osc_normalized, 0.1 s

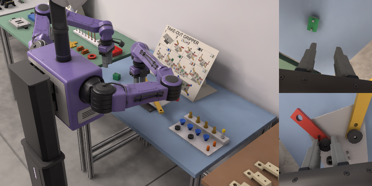R 452 -24 946, 0 0 -100, 99 -15 0, 25. L 444 242 971, 1 0 -100, -91 -42 0, 40. Base. Camera -562 -1171 1938, 55 62 -56, 75 -66 1

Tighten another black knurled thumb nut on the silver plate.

[0.000, 0.000, 0.000, 0.002, 0.002, -0.290, 1.00, 0.000, 0.000, 0.000, 0.000, 0.000, 0.000, 0.14, 0.000, 0.000, 0.000]
